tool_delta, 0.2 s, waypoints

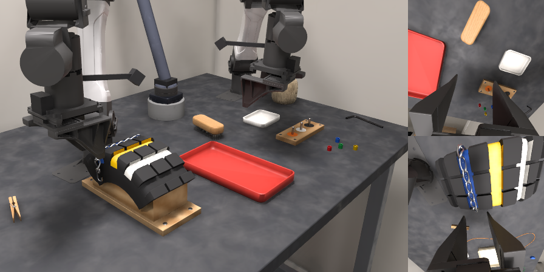R -185 326 664, -2 100 -4, 76 -1 -65, 45. L 121 327 948, -3 100 6, 54 -3 84, 75. Camera 1238, 1 41 91, 100 -2 0

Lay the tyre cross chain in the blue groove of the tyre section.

R494496466490488501500 L500500500
